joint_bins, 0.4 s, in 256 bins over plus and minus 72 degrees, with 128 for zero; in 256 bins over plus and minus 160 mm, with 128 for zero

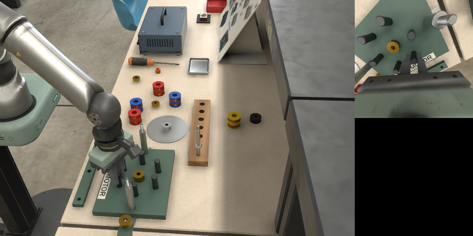R joints 56 37 30 99 -23 51 13, 479 -304 54, 0 0 -100, -50 -87 0, 15. Torso joints 524. Camera 726 -932 782, -10 76 -64, 99 10 -4

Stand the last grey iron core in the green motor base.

128 128 128 128 128 128 128 0 128
